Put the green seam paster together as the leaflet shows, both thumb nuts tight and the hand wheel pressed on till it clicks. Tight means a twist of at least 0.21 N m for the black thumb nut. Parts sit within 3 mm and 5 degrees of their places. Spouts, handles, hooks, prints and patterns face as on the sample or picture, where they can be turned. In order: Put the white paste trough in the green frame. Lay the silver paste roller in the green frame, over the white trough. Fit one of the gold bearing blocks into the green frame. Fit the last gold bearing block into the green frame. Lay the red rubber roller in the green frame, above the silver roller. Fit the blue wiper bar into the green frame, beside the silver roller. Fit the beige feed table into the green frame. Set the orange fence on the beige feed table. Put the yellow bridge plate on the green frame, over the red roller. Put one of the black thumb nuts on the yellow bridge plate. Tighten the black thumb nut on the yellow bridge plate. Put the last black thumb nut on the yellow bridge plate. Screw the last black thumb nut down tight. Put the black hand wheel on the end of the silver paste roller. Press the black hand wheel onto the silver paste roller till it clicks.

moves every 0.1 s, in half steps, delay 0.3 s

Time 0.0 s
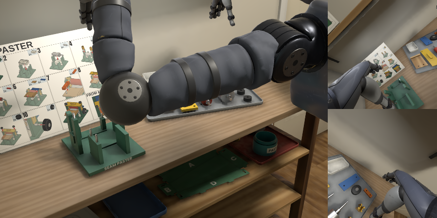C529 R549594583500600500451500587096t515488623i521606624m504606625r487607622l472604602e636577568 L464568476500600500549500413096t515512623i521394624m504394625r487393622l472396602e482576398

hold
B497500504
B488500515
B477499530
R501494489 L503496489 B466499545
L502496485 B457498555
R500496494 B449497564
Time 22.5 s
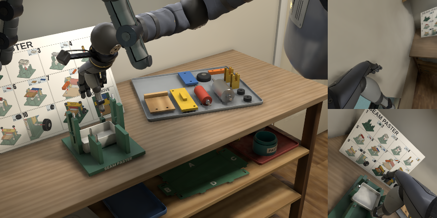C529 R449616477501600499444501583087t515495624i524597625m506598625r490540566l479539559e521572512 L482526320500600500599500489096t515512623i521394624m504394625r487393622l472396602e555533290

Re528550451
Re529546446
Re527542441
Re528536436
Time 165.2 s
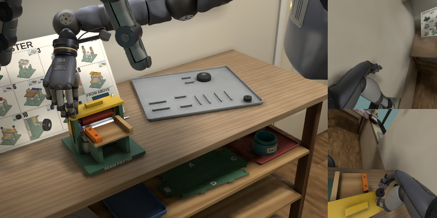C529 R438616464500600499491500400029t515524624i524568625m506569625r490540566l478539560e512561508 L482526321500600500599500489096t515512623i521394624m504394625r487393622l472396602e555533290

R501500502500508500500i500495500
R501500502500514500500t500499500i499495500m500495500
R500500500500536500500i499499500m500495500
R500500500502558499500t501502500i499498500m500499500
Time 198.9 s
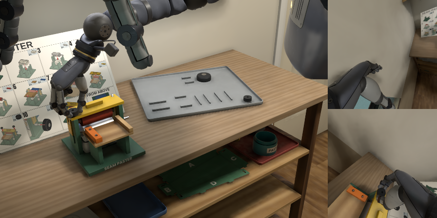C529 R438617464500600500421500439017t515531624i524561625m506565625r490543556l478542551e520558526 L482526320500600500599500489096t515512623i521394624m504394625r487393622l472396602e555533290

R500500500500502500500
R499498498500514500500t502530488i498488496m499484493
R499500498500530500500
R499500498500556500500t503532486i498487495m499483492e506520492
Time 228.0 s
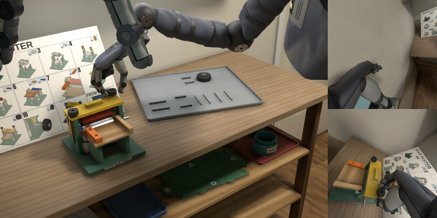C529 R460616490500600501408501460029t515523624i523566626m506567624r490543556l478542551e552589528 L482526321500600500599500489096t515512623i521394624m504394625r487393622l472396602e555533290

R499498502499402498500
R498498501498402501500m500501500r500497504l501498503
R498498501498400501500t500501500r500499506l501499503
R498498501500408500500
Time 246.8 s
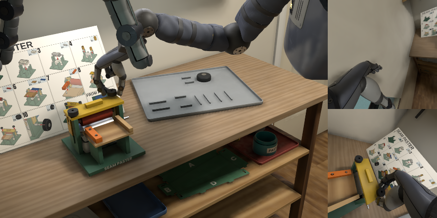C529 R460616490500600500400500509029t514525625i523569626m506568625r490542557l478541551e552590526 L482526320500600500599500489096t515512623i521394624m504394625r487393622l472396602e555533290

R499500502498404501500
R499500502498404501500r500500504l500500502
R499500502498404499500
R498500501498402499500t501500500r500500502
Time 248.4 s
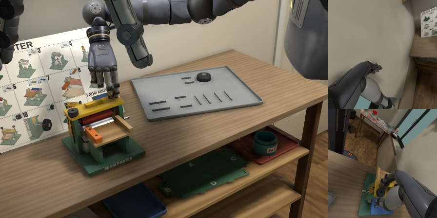C529 R460616490500600500523500403028t515526625i523568626m506568625r490540566l479539559e527569526 L482526321500600500599500489096t515512623i521394624m504394625r487393622l472396602e555533290

R500500500500514500500t500502499i500498499m500499499
R501500502500534500500t500508498i500496499m500497499r500500499
R501500502500558500500t501515497i499495498m500495498r500500497l500500497
R501500502500582500500t502518495i499492497m500492497
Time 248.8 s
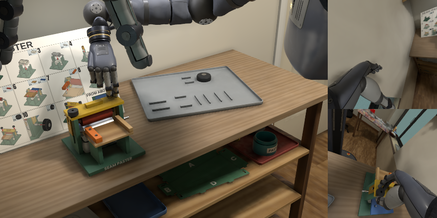C529 R460616490500600500517500401022t515526624i524563626m506564626r490540566l479539559e528570527 L482526320500600500599500489096t515512623i521394624m504394625r487393622l472396602e555533290

R500500500500596500500r500500497
R500500500500602500500i498491497m500491496r500500497l501501498
R502500499500602500500r500500497l501501498
R502500499500602500500r500500497l501501498e549530503
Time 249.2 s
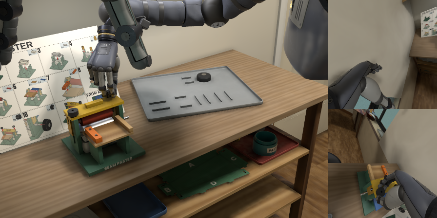C529 R460616490500600500461500408019t515530624i524563625m506565625r490540563l479539557e541575535 L482526321500600500599500489096t515512623i521394624m504394625r487393622l472396602e555533290

R500500500500600500500t503515496r500500497l500500498
R500500500500600500500
R500500500500602500500r500501497l500500498
R500500500500604500500
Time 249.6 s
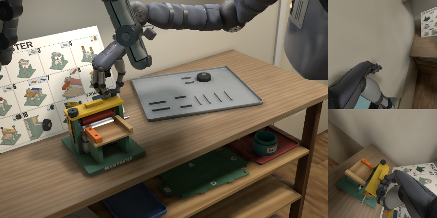C529 R460616490500600500408500460019t515530624i524563625m506565625r490540560l479540554e552582536 L482526320500600500599500489096t515512623i521394624m504394625r487393622l472396602e555533290

R500498500502606499500
R500498500501606498500r499501499l500501499
R500498500501604498500
R500498500502604499500
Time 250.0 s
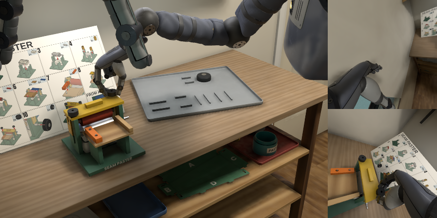C529 R460616490500600499406500535019t516529624i524563625m506564625r490541557l479540552e550591523 L482526321500600500599500489096t515512623i521394624m504394625r487393622l472396602e555533290

R500498500502600499500t502516495r500502499
R501498498501564498500
R501498498501524498500
R502498499
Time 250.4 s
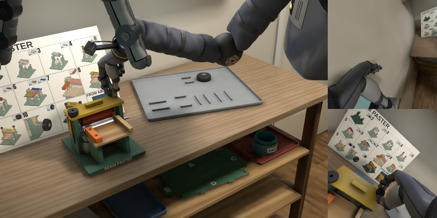C529 R460617490499600499457500590019t516529624i524563625m506564625r490542556l478541551e540595502 L482526320500600500599500489096t515512623i521394624m504394625r487393622l472396602e555533290

hold
R501498498 L504500499
hold
R502498499500494500500t501509498i499495499m500495499 L500500500
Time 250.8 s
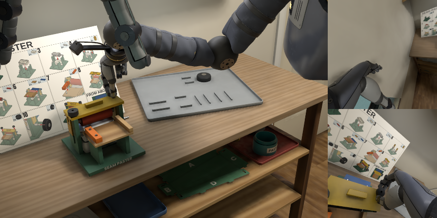C529 R460617490500600500467500594019t516529624i524563625m506564625r490543556l478541551e538594499 L482526321500600500599500489096t515512623i521394624m504394625r487393622l472396602e555533290

R502498499500484500500t500501500i500499500m500499500
R500500500500462500500t500498500i500501500m500501500
R500500500500432500500t500497500i500502500m500503500e536500565
R502500501500412500500t500497500i500504500m500504500
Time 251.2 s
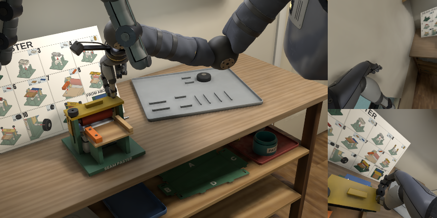C529 R460616490500600500462500592021t516529624i524564626m506565626r490543556l478541551e538595500 L482526321500600500599500489096t515512623i521394624m504394625r487393622l472396602e555533290

R502500501498404501500
R502500501498402501500m500501500
R501500502498402501500t499499500r500498502l500499502
R500500500498402501500i500501500r500499504l501497503e525456582
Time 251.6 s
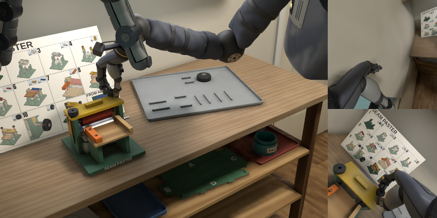C529 R460616490500600500412500547028t516525625i524568626m506569626r490543556l478541551e547594516 L482526321500600500599500489096t515512623i521394624m504394625r487393622l472396602e555533290

R500500500498402501500r500497505l500498505
R501500502498402501500r500499506l500499503
R499500502498402501500r500500504l500500502
R499498502498402501500r500500504l501500502
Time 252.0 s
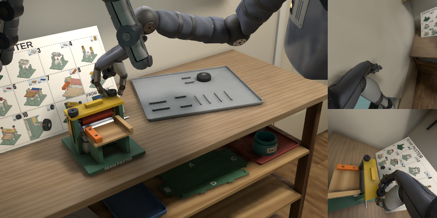C529 R460617490501600501403501475029t516525624i524569626m506568626r490540560l478539555e552585533 L482526320500600500599500489096t515512623i521394624m504394625r487393622l472396602e555533290

R499498502498402501500r500500502
R499498502498404501500r500500502l501500502e445478482
R498500501498402501500l500500502
R498498499500402500500r500500501
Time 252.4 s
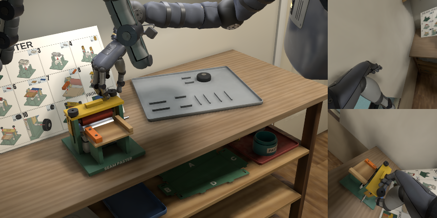C529 R460617490500600501437501422029t515525624i524569626m506568626r490540565l479539557e546576538 L482526321500600500599500489096t515512623i521394624m504394625r487393622l472396602e555533290

R500498500500402500500
R500498500500420500500
R500498500500460500500
R500500500
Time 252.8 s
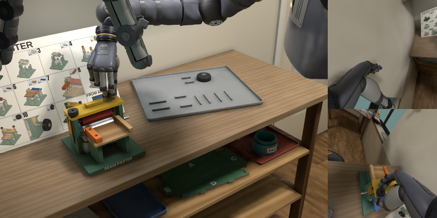C529 R460616490500600500513500401029t515525624i524569626m506568626r490540566l478539559e531571530 L482526321500600500599500489096t515512623i521394624m504394625r487393622l472396602e555533290

hold
R501500502500500500500
hold
hold
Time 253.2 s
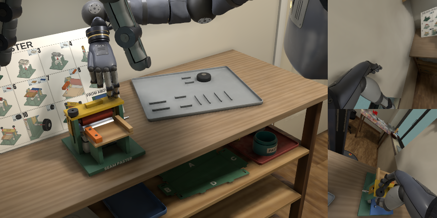C529 R460616490500600500523500403029t515525624i524569626m506568626r490540566l478539559e527569527 L482526321500600500599500489096t515512623i521394624m504394625r487393622l472396602e555533290

hold
R500500500500502500500t500504500i500495500m500496500
R500500500500504500500t500505500i500493500m500494500
R501500502500508500500t500505500i500493500
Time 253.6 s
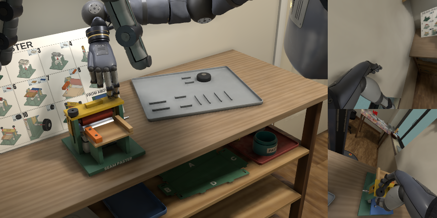C529 R460616490500600500524500403029t515525624i524569626m506568626r490540566l478539559e527569526 L482526320500600500599500489096t515512623i521394624m504394625r487393622l472396602e555533290

R501500502500514500500t499500500i500498500
R501500502500534500500t500506498i499496498m500497498
R501500502500558500500t501512496i498493497m500494497r500500497l501501498
R502502501500582500500t503517495i498491497m500493497
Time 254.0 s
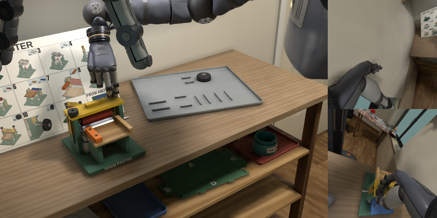C529 R460616490500600500518500402022t515527625i524564626m506565626r490540566l478539559e528569527 L482526320500600500599500489096t515512623i521394624m504394625r487393622l472396602e555533290

R502500501501596502500r500500497l501501497
R502500501500600500500r500500497
R502500499500600500500m499493497r500500497l500500498
R502500499500600500500i498490497r500500497l500500498
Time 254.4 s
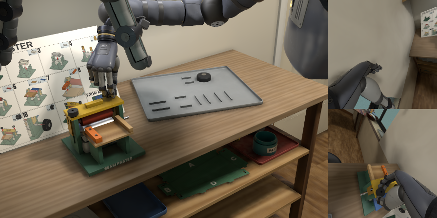C529 R460617490500600500462500408020t514529624i524564626m507564625r490540563l479540557e541575535 L482526321500600500599500489096t515512623i521394624m504394625r487393622l472396602e555533290

R502500499500598500500
R500500500500600500500t504514496r500501497l500501498
R500500500502604499500
R499500498502604499500
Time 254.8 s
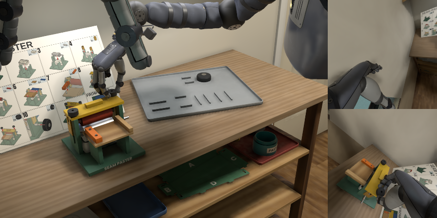C529 R460617490501600500409500458019t514530624i524564626m506564625r490540560l479540554e551580538 L482526321500600500599500489096t515512623i521394624m504394625r487393622l472396602e555533290

R500500500502604499500r499501498l500501498
R500498500502606499500
R500498500502606499500
R499498498502604499500m500494498r500501499l500500499
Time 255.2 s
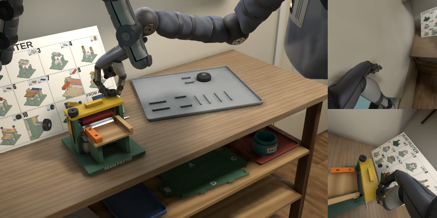C529 R460617490500600499406500533019t515529624i524564626m506563625r490541558l478541553e549589525 L482526321500600500599500489096t515512623i521394624m504394625r487393622l472396602e555533290

R499498498501602498500
R501498498501570498500
R501498498503528497500
R501498498501506498500
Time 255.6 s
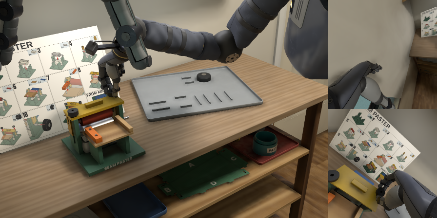C529 R460617490499600499462501593020t515529624i524564626m506563625r490542556l478542551e540594504 L482526320500600500599500489096t515512623i521394624m504394625r487393622l472396602e555533290

L502498501
Rt502513497i499492498m500495498
R499498498500490500500t501505499i499497499m500498499
R500500500500476500500t500499500i500501500m500501500
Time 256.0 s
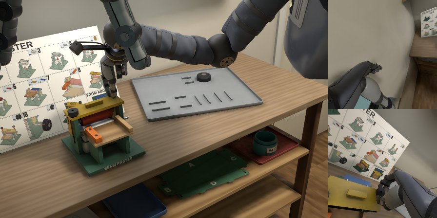C529 R460617490500600500468500595020t515529624i524564626m506563625r490543556l478542551e537593500 L482526321500600500599500489096t515512623i521394624m504394625r487393622l472396602e555533290

R500500500500450500500t500498500i500502500m500502500e524500549
R500500500500422500500t500497500i500503500m500503500
R501500502500406500500t500497500m500503500
R502500501500402500500
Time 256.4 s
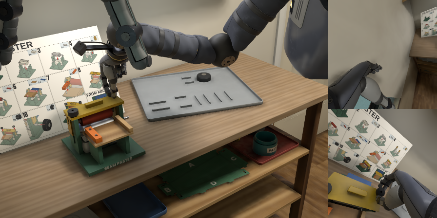C529 R460617490500600500450500586023t515527624i524566626m506565625r490543556l478542551e540594506 L482526320500600500599500489096t515512623i521394624m504394625r487393622l472396602e555533290

R502500501500402500500t500499500i500502500m500502500r500499502l500499501e541470588
R500500500498402501500r500498503
R501500502498402501500r500498506l501498505
R501500502498402501500l501499503
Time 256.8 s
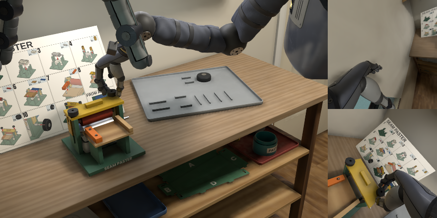C529 R460617490500600501405500531028t515525624i524568626m506568625r490542556l478542551e549590524 L482526320500600500599500489096t515512623i521394624m504394625r487393622l472396602e555533290

R499498502498402499500m501500500l501499503
R499500502498404499500r500500502l501499504
R497498503498404501500r500500502
R499500502498402501500r500500502l500500503
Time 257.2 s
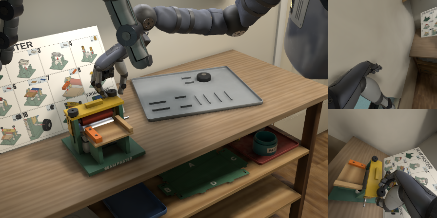C529 R460617490501600501409501459029t515525624i524569626m506569625r490540562l478540555e551580537 L482526321500600500599500489096t515512623i521394624m504394625r487393622l472396602e555533290

R499498502498402501500r500500502
R498498501498402501500r500500502l500500501
R498500499500402500500
R499500498500404500500
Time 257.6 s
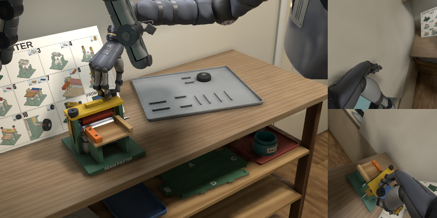C529 R460617491500600500459500409029t515525624i524569626m507568625r490540564l479539559e542573537 L482526321500600500599500489096t515512623i521394624m504394625r487393622l472396602e555533290

R500498500500434500500
R500498500500474500500
hold
hold
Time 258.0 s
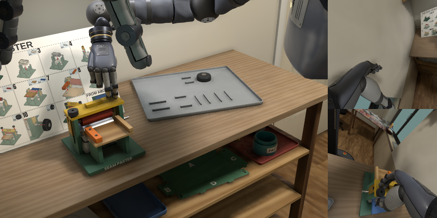C529 R459617490500600500524500403029t515525624i524569626m507568625r490540566l479539559e527568528 L481526320500600500599500489096t515512623i521394624m504394625r487393622l472396602e555533290

R501500502500502500500t500502500i500496500m500497500
R498500501500504500500t500504500i500493500m500495500
R500500500500508500500t500504500m500495500
R500500500500514500500t500504500i500493499m500495500
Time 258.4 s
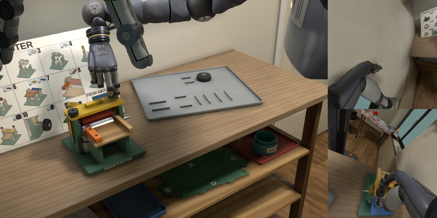C529 R460617490500600500524500403028t515525624i524569626m507568625r490540566l479539559e526568527 L482525321500600500599500489096t515512623i521394624m504394625r487393622l472396602e555533290

R500500500500534500500t500501500i500497499m500499500
R502500501500558500500t500507498i499496498m500497498r500500499
R501500502500582500500t502514496i498494498m499495497r500500497l501500498
R501500502500596500500t502517495i498492498m499492497
